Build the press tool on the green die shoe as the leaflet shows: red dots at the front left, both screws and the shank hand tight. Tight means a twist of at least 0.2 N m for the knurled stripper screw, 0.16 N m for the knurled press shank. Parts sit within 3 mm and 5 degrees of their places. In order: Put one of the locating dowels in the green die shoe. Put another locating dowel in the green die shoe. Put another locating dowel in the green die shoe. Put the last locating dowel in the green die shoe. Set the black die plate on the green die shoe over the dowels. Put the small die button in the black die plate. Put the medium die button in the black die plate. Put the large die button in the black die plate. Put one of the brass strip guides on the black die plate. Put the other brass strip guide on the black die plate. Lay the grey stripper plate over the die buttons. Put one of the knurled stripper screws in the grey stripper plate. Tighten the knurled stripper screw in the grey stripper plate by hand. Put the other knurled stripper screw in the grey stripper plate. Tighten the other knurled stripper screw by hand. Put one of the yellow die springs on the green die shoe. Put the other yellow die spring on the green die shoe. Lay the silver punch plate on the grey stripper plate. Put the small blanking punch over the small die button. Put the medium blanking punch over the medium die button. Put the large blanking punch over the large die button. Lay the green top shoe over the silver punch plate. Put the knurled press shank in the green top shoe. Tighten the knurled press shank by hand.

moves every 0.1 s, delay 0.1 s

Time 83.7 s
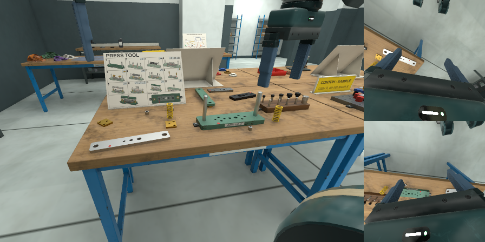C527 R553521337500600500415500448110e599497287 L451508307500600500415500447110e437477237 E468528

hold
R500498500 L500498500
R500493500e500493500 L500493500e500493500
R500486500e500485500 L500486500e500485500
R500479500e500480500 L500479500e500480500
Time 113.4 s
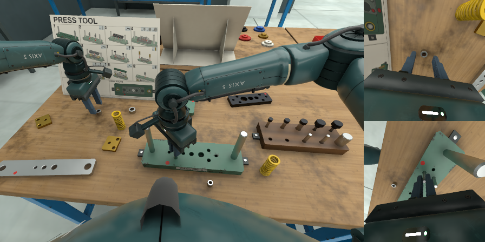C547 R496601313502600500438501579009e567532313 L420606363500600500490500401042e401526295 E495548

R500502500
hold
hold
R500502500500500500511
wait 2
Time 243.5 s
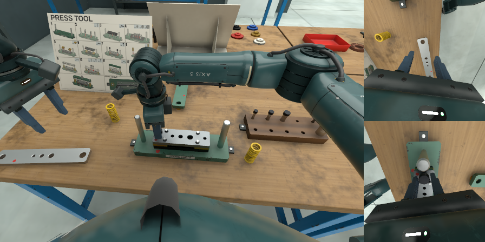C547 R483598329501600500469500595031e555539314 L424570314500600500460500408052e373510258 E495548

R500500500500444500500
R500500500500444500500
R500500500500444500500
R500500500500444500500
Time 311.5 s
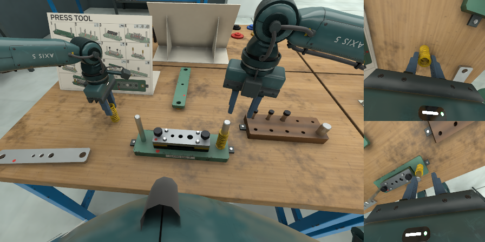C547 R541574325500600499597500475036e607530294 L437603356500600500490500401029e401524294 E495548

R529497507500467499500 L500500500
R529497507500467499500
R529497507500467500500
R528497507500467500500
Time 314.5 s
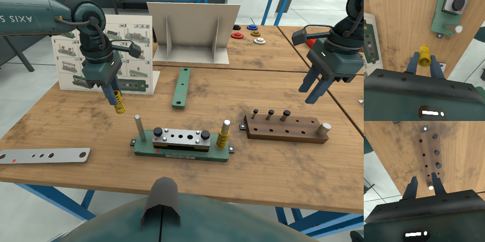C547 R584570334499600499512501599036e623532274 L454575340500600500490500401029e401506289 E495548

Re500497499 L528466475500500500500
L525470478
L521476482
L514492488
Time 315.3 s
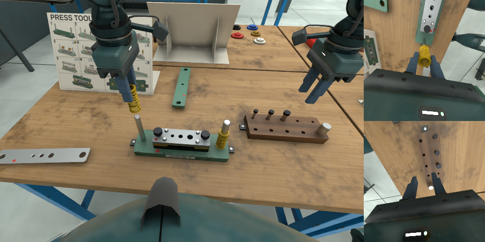C547 R583570334499600499512501599036e623531273 L468564327500600500490500401029e405499288 E495548

L499503500
hold
hold
hold
L500503501
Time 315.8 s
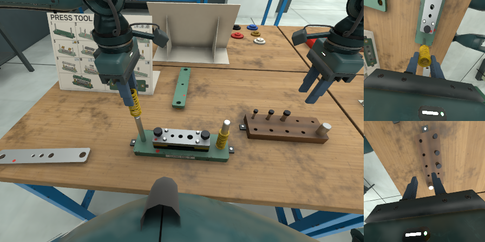C547 R584570334499600499512501599036e623532273 L468565327500600500490500401029e405499288 E495548

L500507501
L500510501
L500510500
L500509500
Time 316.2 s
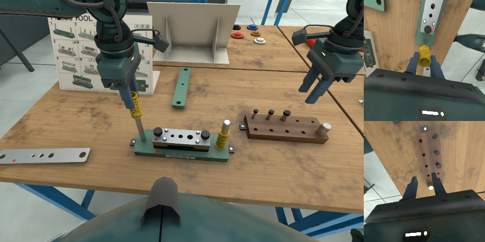C547 R584570334499600499512501599036e623532273 L468569327500600500490500401029e405500288 E495548

L500507500
hold
L500501500
hold
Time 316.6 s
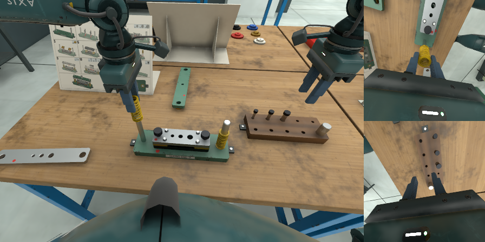C547 R584570334499600499512501599036e623532273 L468571327500600500490500401029e405502289 E495548

hold
L500506500
L500513500
L500523500
L500530500
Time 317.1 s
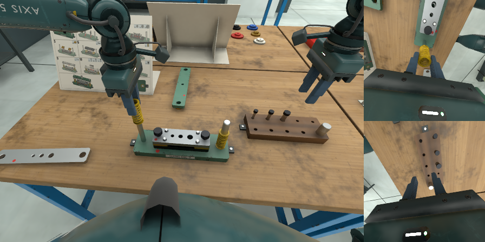C547 R583570334499600499512501599036e623532273 L468577328500600500490500401029e405504290 E495548

L500534500e503512506
L500534500
L500533500
L500529500
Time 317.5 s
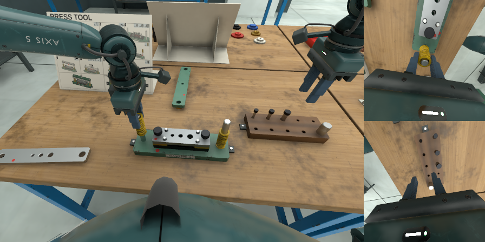C547 R583569334499600499512501599036e623531273 L468591328500600500490500401029e406509293 E495548

L500521500
L500513500
L500506500
hold
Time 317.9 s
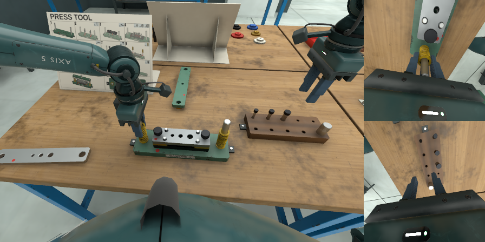C547 R583569334499600499512501599036e623531274 L468597328500600500490500401029e407513295 E495548

hold
L500502500500500500511
hold
hold
hold
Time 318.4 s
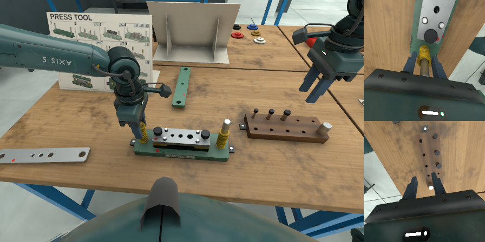C547 R583569334499600499512501599036e623531273 L468597328500600500490500401040e407513295 E495548

hold
hold
L500493500
L500484500
L500473500
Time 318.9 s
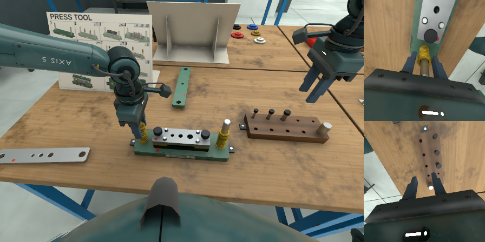C547 R583569334499600499512501599036e623531273 L468595328500600500490500401040e407511294 E495548

L500465500500500500532
L500462500e497480490
L499465499
L494474499
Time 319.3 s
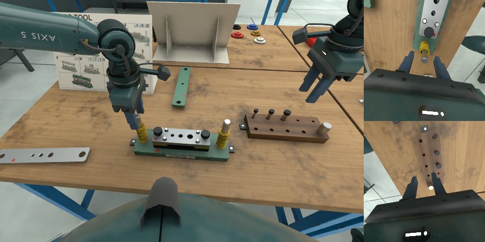C547 R584569334499600499512501599036e623531273 L468583328500600500490500401055e405506292 E495548

L487486498
L475499496500499500500
L465509494500498500500
L456514493500498500500
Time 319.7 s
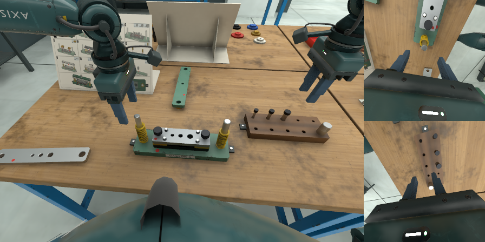C547 R583569334499600499512501599036e622531273 L460576326500600500491500400072e397504285 E495548

L452516492500498500500e467510476
L450516492500498500500e468510473
L450516492500498500500e470512472
L449516491499498501500
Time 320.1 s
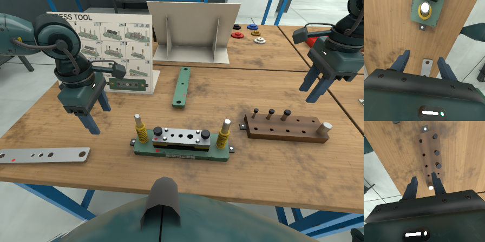C547 R583569334499600499512501599036e623531273 L440583323501600501494501400072e382509274 E495548

L449516491499498501500
L450516492500498500500e474523468
L449516492500498500500e477525468
L450516492500498501500
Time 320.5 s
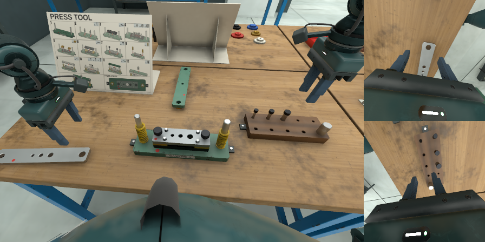C547 R584569334499600499512501599036e623531273 L418590320501600500497500400072e371518260 E495548

L450516492500498501500e485520471
L454514492500498500500e488520474
L460513493500498500500e492515480
L472516496e496509489
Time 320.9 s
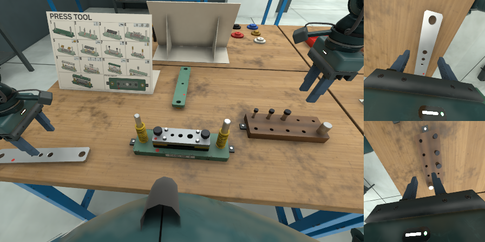C547 R583569334499600499512501599036e623531274 L397596317501600500499500400072e366526249 E495548

L485520498e499504497
L494520499e500503501
L498515500
L500509500
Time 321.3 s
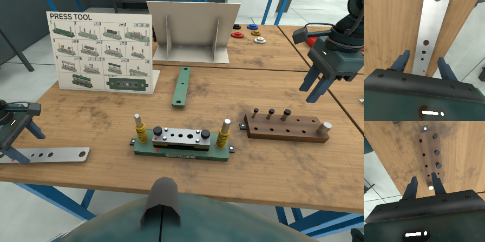C547 R584569334499600499512501599036e623531273 L391603316501600500500500400072e365527248 E495548

hold
hold
hold
hold
L501504500500499500500
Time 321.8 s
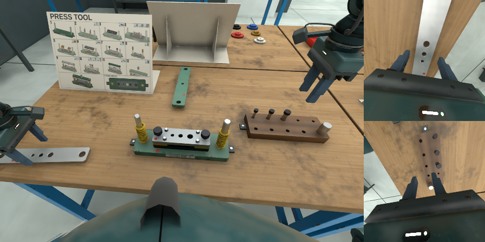C547 R583569334499600499512501599036e623531274 L391606316501600500500500400072e366528249 E495548

L501508500
L500513500
L500516500e501507505
L501514500e500508502
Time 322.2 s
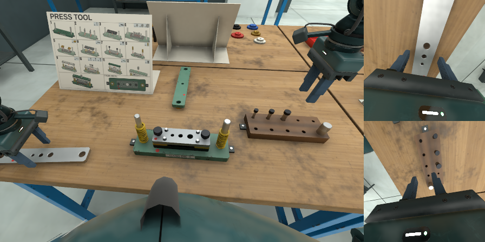C547 R583569334499600499512501599036e623531274 L391610316500600500501500400072e366529250 E495548

L501508500
L500503500
hold
hold
L500501500500500500460
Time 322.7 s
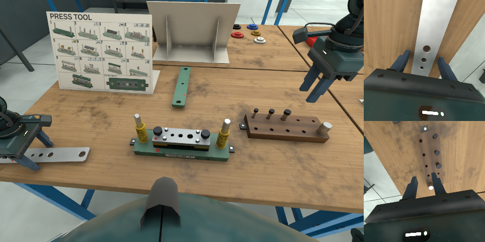C547 R583569334499600499512501599036e623531274 L391613316501600500501500400072e366531250 E495548

L500500500500500500460
L500500500500500501460
L500500500500500500460
L500500500500500500460
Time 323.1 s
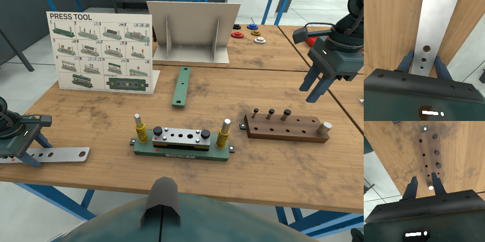C547 R583569334499600499512501599036e623531274 L391613316500600500501500400050e366531250 E495548

L500500500500500500490
L500500500500500500490
L500500500500500500490
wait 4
L500493500
L501485500
L506480500
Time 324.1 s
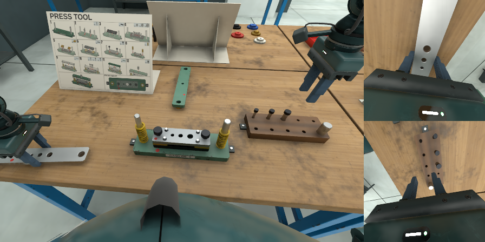C547 R584569334499600499512501599036e623531273 L391611316500600500501500400050e366531250 E495548

L514478498
L527481496500501500500
L539483495
L547484493500502500500
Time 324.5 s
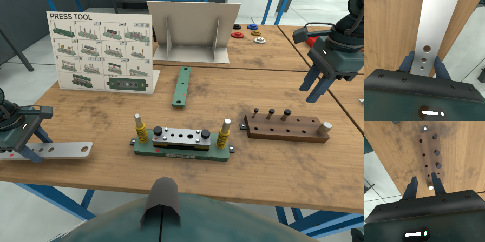C547 R584569334499600499512501599036e623531274 L402603314500600500500500400050e366529251 E495548

L551484492e508489520
L552484491500502500500
L552483491
L553483491500502499500
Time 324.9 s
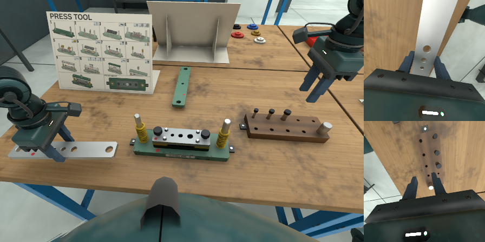C547 R584569334500600499512501599036e623531274 L424596310499600501498501400050e370524260 E495548

L552483492499502499500
L552483492499502500500e523484534
L553483492500502500500e528481535
L552484492
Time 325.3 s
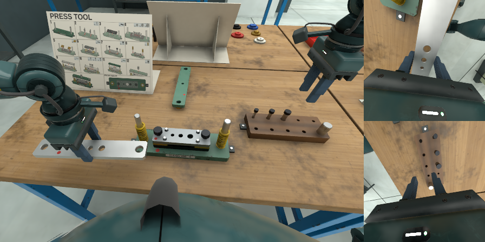C547 R583569334500600499512501599036e623531273 L447589306499600500495500400050e381518275 E495548

L552484491500502499500
L552483492500502499500
L552483492500502500500
L552483492500502500500e544484526
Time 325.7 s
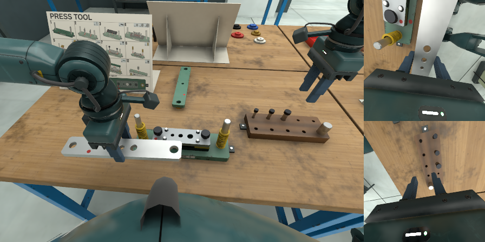C547 R583569334500600499512501599036e623531273 L469583302499600500493500400050e397512289 E495548

L552483492500502499500e546484522
L549484492500502499500e544486517
L545485493
L534489495
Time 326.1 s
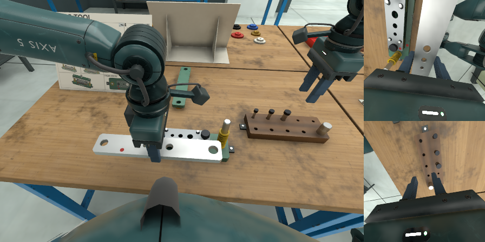C547 R583569334500600499512501599036e623531273 L490576298499600500490500400050e417506296 E495548

L521493497500501500500
L509496499
hold
L500499500
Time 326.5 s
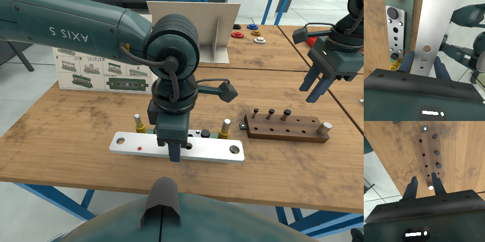C547 R583569334499600499512501599036e623531273 L496575298499600500490500401050e422505298 E495548

hold
hold
L500499506
L501499513
L502500523
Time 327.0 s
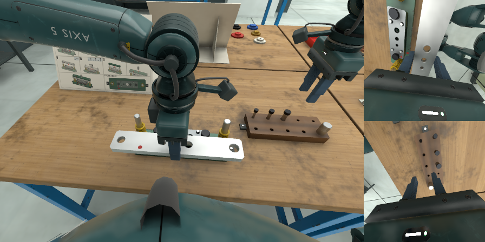C547 R583569334499600499512501599036e623531274 L496575299499600500490500401050e422506298 E495548

L503501530
L503500533
L503500534
L503500533
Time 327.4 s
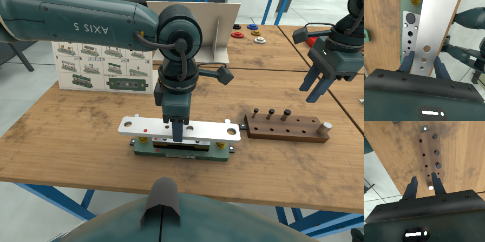C547 R583569334499600499512501599036e623531273 L498576314499600499489499401050e425509300 E495548

L503501530
L502505522
L501508513
L501509505
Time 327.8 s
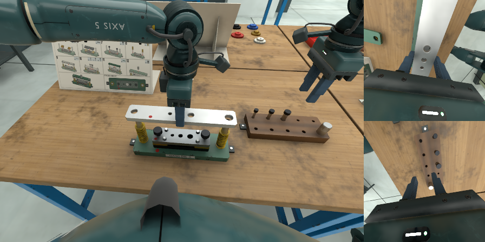C547 R583569334499600499512501599036e623531273 L499578324500600500489500401050e428513301 E495548

L500508501
L500507500
L500507500
L500504500
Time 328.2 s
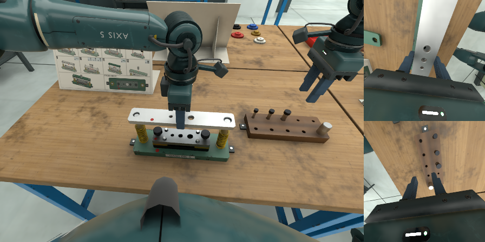C547 R583569334499600499512501599036e623531273 L499582324500600500490500401050e428515302 E495548

hold
hold
L500503500
L500509500
L500514500
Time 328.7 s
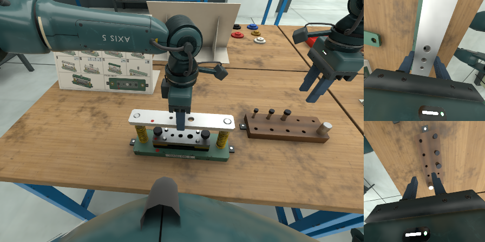C547 R583569334499600499512501599036e623531274 L499584324500600500490500401050e428516302 E495548

L500515500
L500513500
L500509499e500501500
L499503500
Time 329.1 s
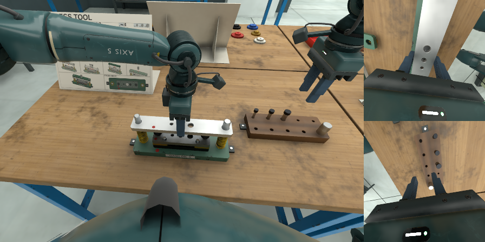C547 R583569334499600499512501599036e623531273 L499590324500600500490500401050e429518303 E495548

L500501500
hold
L500501500500500500500
L500502500500500500510
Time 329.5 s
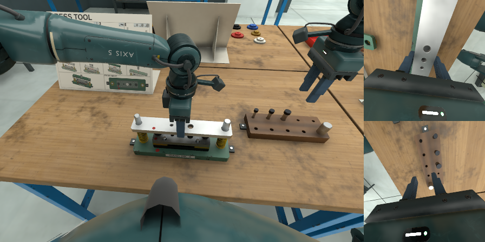C547 R583569334499600499512501599036e623531274 L499590324500600500490500401050e429518303 E495548

hold
hold
hold
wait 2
R497503503 L500493500
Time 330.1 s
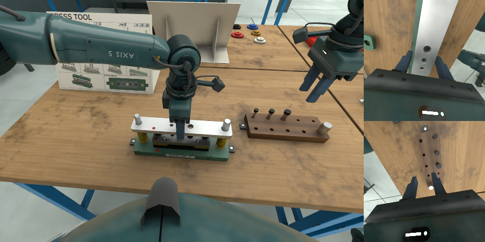C547 R583569334499600499512501599036e623531274 L499591324500600500490500401060e429518303 E495548

R492508507 L500485500
R485514512e491498514 L499475500
R478520517e487502521 L496470499500499500500
R474523522e483505524 L486474498500498500500
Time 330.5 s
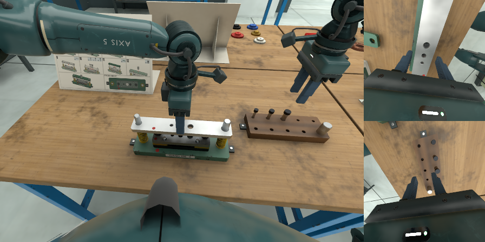C547 R578575339500600499512501599036e619532279 L498581324500600500490500400060e427514302 E495548

R472526524 L475482496500496500500
R473524522 L463489494500493500500
R477523518 L454492493500492500500
R485522512501499500500 L450494492499491500500
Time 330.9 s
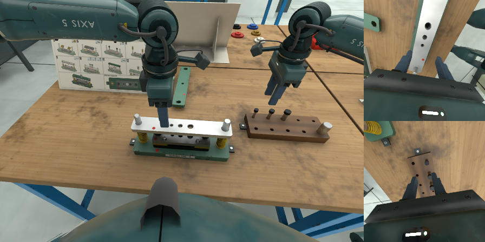C547 R567585349500600499512501599036e611535290 L484575322500600501499501400060e413510297 E495548

R492523507 L448495492499491500500
R497520503 L448495491500491500500e457497473
R499515500 L448494491500491500500e459498470
R500507500 L449494492500491501500e462500468
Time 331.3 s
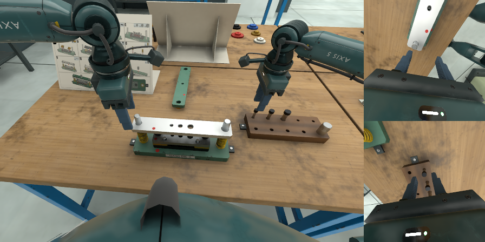C547 R565593351500600499511501599036e609538291 L464573319501600501511501401060e398510288 E495548

L448495492499491501500
L448494492499491500500
L448494492500491500500
L451495493500491501500
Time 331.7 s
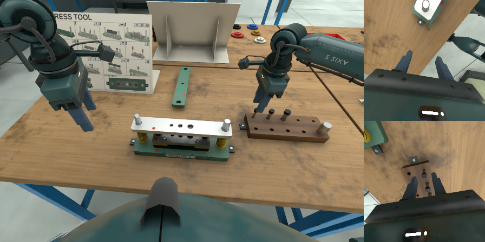C547 R565594351500600500511500599036e609538291 L439570316501600501526500403060e378513270 E495548

L456496493499492501500
L468497495499494501500
L480497497500496501500
L491498499
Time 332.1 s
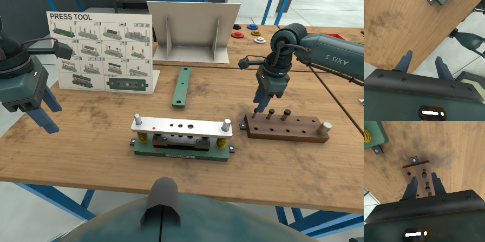C547 R565594351500600500511500599036e609538291 L424569314500600500535500406060e371516260 E495548

L498500500500500500500
hold
L500500500
R500501500
R501506499
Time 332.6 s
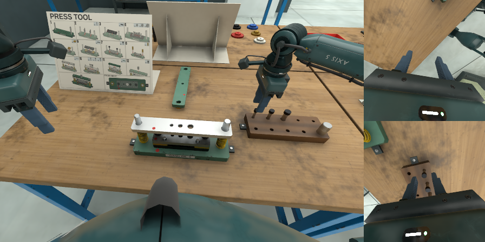C547 R565594351500600500511500599036e609538291 L423569314500600500535500406060e371517259 E495548

R501511499
R501512500
R500510500
R500506500499500499500
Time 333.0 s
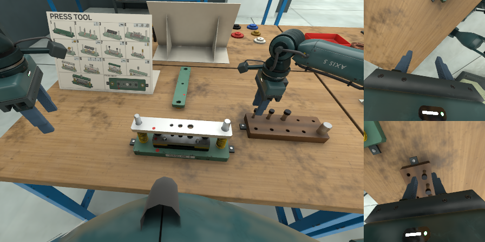C547 R565598350500600500511500599036e609540291 L423569314500600500535500406060e371517259 E495548

hold
R500500500500500500500
hold
R500500500500500500464
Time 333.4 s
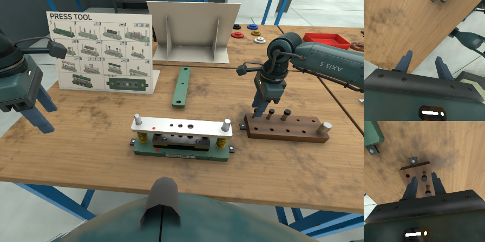C547 R565599350501600499511501599036e609540291 L423569314500600500535500406060e371517259 E495548

hold
hold
hold
hold
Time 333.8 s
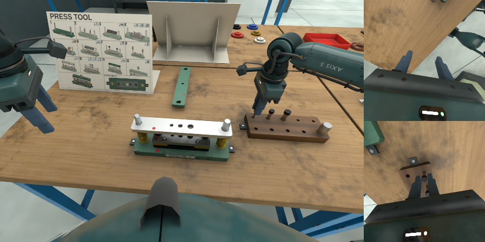C547 R565599350501600499511501599013e609540292 L424569314500600500535500406060e371517259 E495548

hold
hold
hold
R500493500
R500486500
